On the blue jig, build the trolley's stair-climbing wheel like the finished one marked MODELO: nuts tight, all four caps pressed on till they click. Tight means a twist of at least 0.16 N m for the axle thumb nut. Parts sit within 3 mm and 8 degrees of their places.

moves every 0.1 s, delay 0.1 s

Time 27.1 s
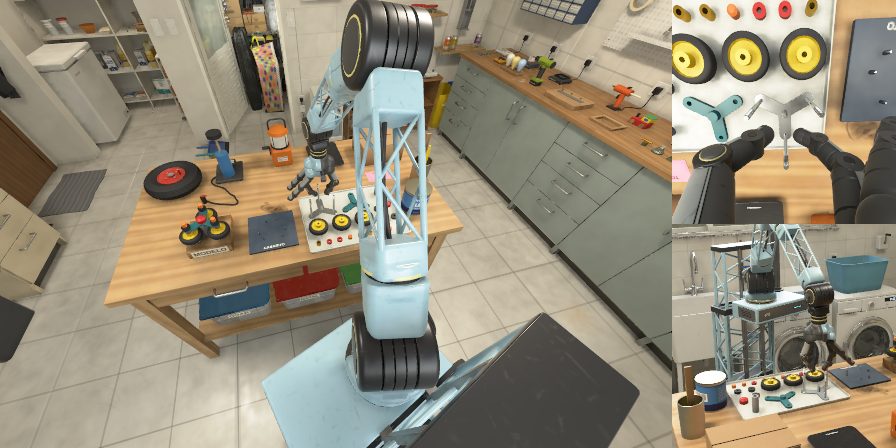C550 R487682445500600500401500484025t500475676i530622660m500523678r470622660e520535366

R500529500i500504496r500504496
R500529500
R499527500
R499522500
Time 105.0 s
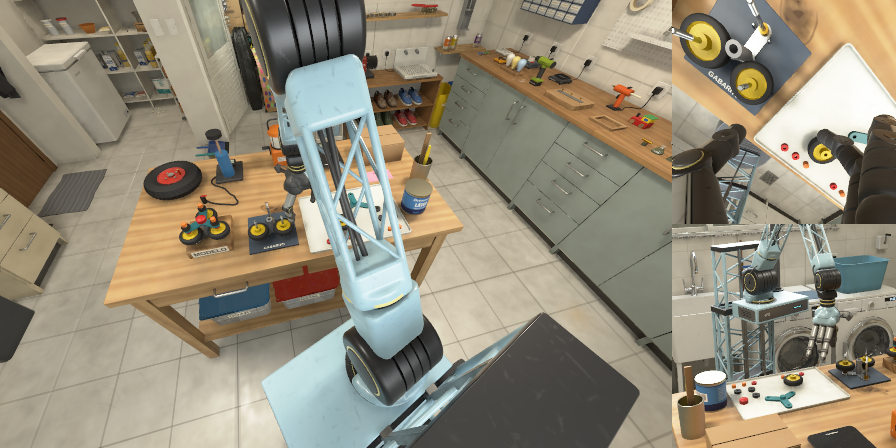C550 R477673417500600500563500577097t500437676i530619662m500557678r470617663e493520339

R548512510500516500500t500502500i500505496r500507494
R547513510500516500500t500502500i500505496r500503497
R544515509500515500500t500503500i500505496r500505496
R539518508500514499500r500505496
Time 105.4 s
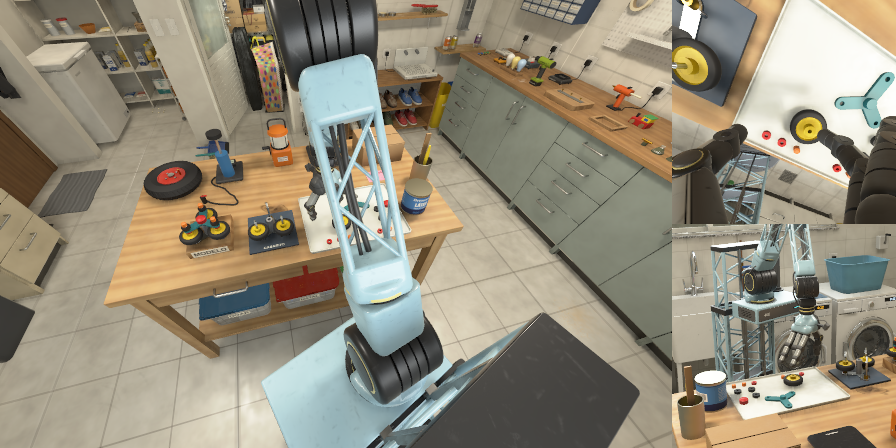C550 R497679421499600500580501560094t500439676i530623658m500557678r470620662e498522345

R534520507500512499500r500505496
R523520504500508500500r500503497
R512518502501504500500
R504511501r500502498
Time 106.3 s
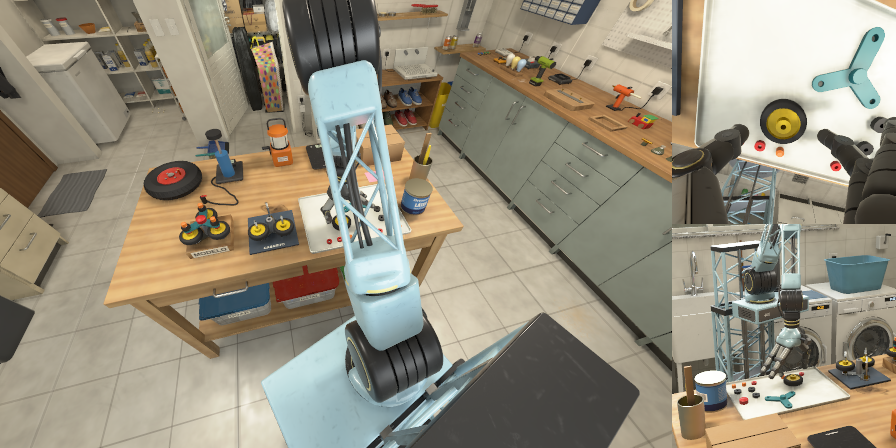C550 R508689423500600500587500549093t500440676i530625657m500557678r470623659e500527353

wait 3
R500508500
R500516500
R500520500
R500519499
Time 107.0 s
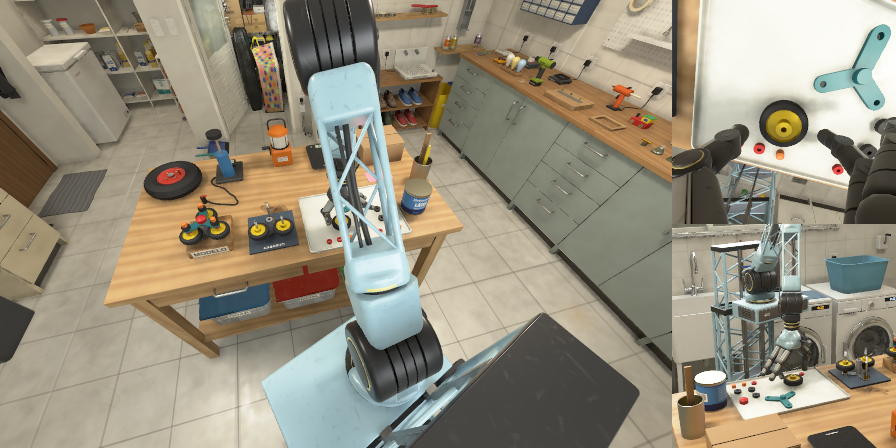C550 R508693423500600500587500549093t500440676i530625657m500557678r470623659e500530357

R500515499
R500511500
R500505500
R500501500
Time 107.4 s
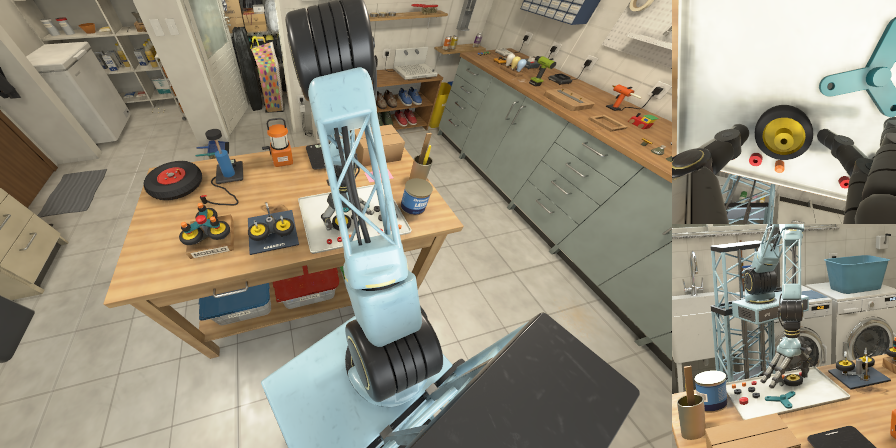C550 R508699423500600500587500549093t500440676i530625657m500557678r470623659e499533360

hold
hold
Rt500503500m500497500r500502498
Rt500505500m500495500
hold
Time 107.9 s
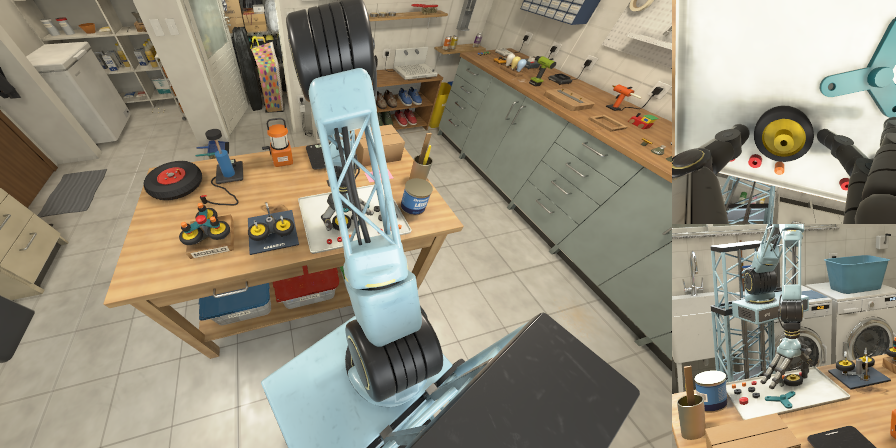C550 R508699423500600500587500549089t500442676i530625657m500554678r470623659e499533360

Rm500495500
Rt500504500m500495500
Rt500505500m500495500
Rt500505500m500495500
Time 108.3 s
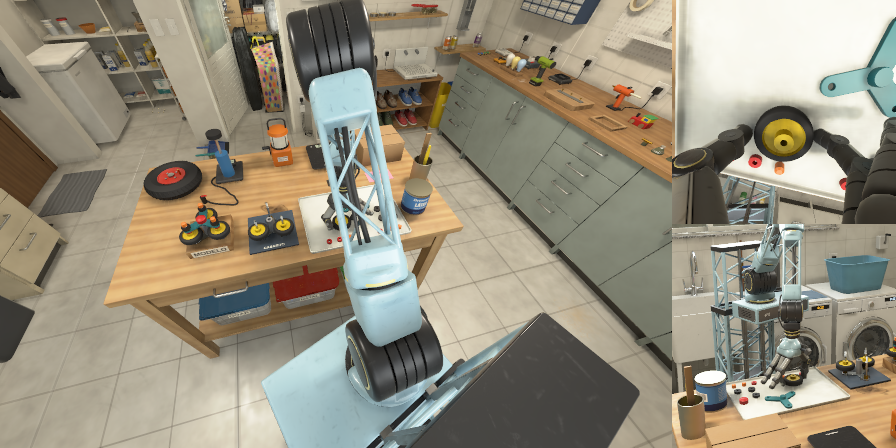C550 R508699423500600500587500549079t500446676i530625657m500549678r470622659e499533360

Rt500505500m500495500
Rt500505500m500495500
Rt500503500i500499500r500502498
Rt500508499i500495504m500487498r500499501
Rt500514498i500493506m500478496r500495504
R500499500t500515498i500492506m500477495r500492506
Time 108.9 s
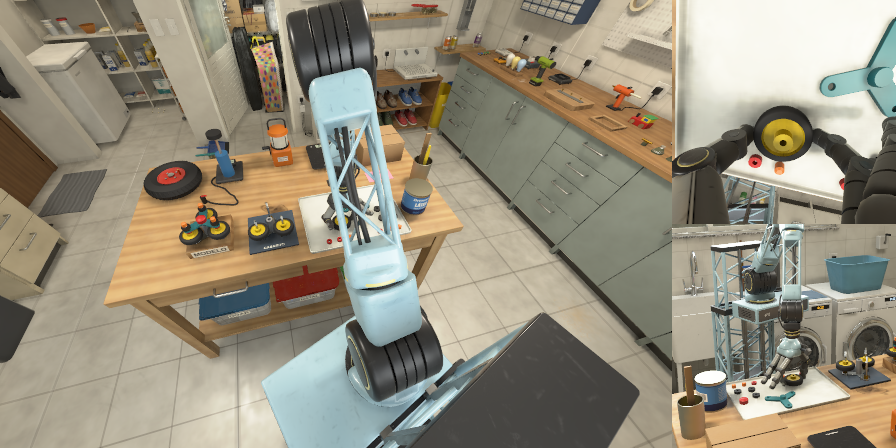C550 R508699423500600500587500549072t500450676i530622659m500546678r470621661e499533360

R500496500t500517498i500492506m500476495r500491507e503498498
R500491500i500492506r500492506e503495495
R500484500i500492505r500492505e502492490
R498475500i500492505r500495503
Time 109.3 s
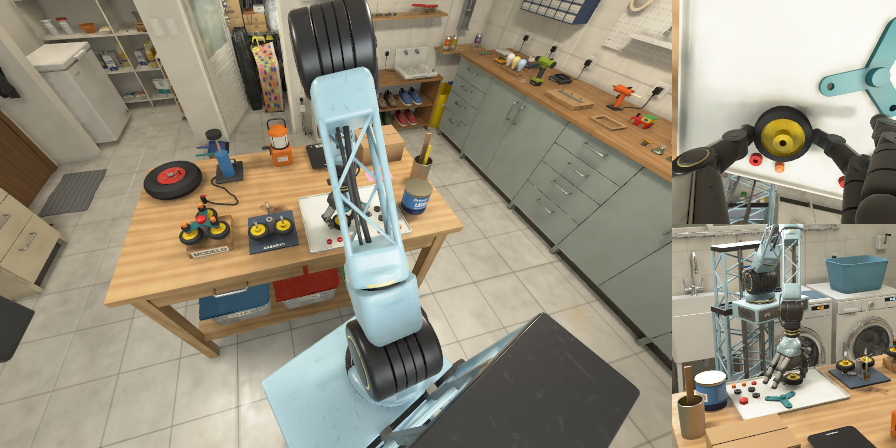C550 R508697423500600501587500549071t500450676i530612667m500545678r470611668e500531358

R495464500i500492505r500496502
R489457501i500492505r500494503
R481456501i500492504r500494503
R471461502i500493504r500494503
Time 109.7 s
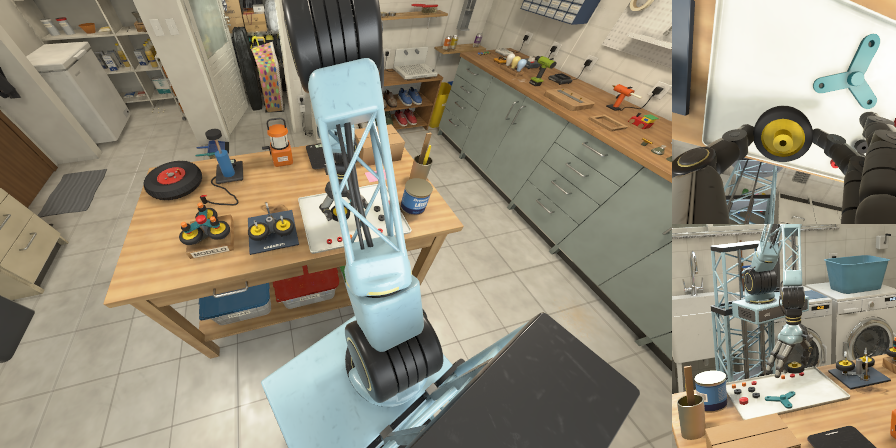C550 R505681423500600501587500549071t500450676i530602673m500545678r470603672e499523346

R462468503i500494503r500494503
R456477504
R452485504499500500500r500496502
R450492504
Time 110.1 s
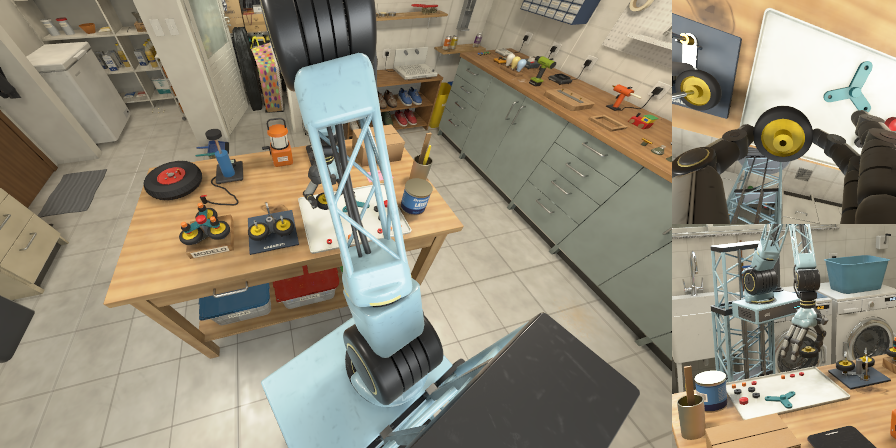C550 R488668425500600501587500549071t500450676i530595676m500545678r470597675e493521339

R449497504
R449500504
R450501504
R451501504
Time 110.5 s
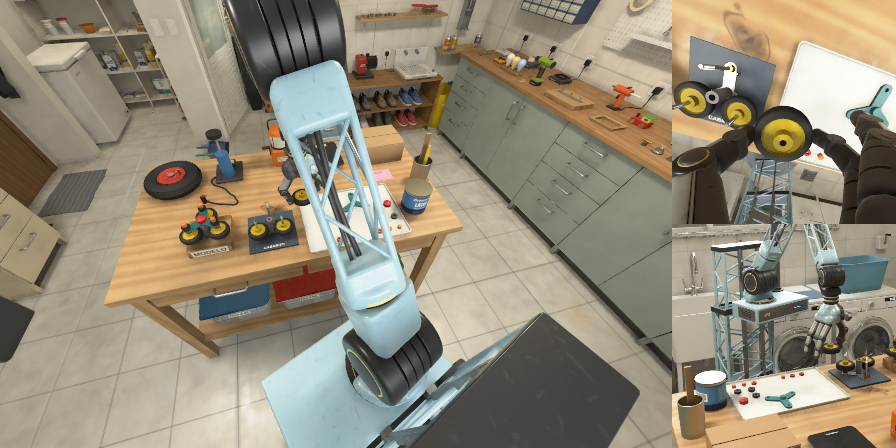C550 R465667426500600500587500549071t500451676i530595676m500545678r470596676e483524339

R452501504
R454500504
R457501504
R463501503
